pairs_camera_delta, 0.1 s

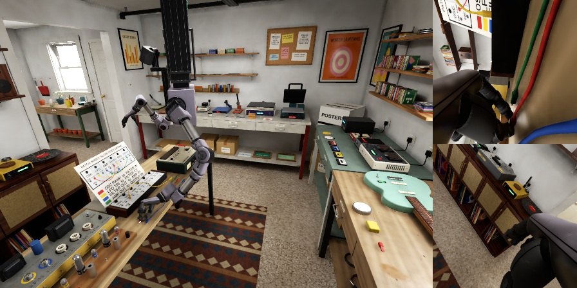R -711 -154 1745, 3 92 38, -99 7 -9, 96, tips 15 -12 123, 26 105 124, 5 106 125, -16 106 122, -40 102 103. L -428 428 1203, -26 86 -45, 96 30 2, 0, tips 12 -37 125, 21 -55 126, 5 -44 67, -11 -41 59, -27 -38 54. Base. Camera 1678, -3 -92 -38

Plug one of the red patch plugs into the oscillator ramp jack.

R: position x=+0 y=+0 z=+0 | L: position x=-9 y=-19 z=-1 rotation rx=+0.7 ry=-1.0 rz=+2.4 thumb thumb_x=+2 thumb_y=-7 thumb_z=-2 index index_x=-1 index_y=+8 index_z=-3 middle middle_x=+0 middle_y=+0 middle_z=-1 ring ring_x=+0 ring_y=+0 ring_z=-1 little little_x=+0 little_y=-1 little_z=-1 | base forward=+0 left=+0 turn_left=+0.0
